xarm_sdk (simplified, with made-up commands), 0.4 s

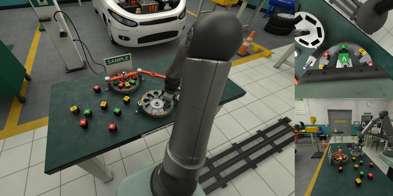R 399 -193 55, 0 0 -100, -64 77 0, 40. Camera 4 119 670, 60 -26 -76, -40 -91 0
arm.set_servo_cartesian([399.5, -193.5, 55.1, -179.8, 0.1, -140.5])
arm.set_gripper_position(305)

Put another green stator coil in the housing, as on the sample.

arm.set_servo_cartesian([399.0, -192.2, 79.4, -179.8, 0.2, -140.5])
arm.set_gripper_position(282)
